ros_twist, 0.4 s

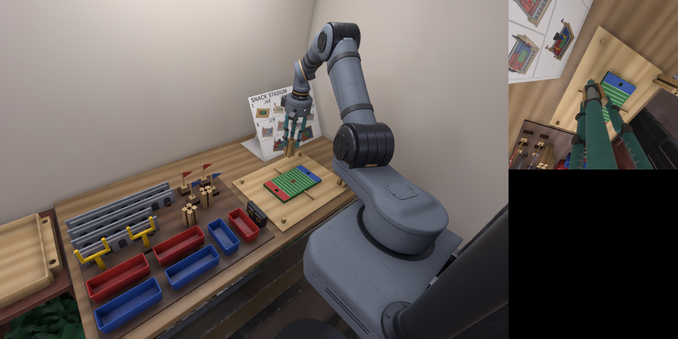R 588 -248 145, -1 1 -100, -29 -96 -1, 42. Base. Camera -6 460 719, 59 -51 -63, -61 -79 6

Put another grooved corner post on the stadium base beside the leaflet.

twist: {linear: {x: 0.049, y: -0.220, z: -0.037}, angular: {x: 0.00, y: 0.00, z: 0.19}}
gripper: {position: 0.036}
cmd_vel: {linear: {x: 0.000, y: 0.000}, angular: {z: 0.000}}
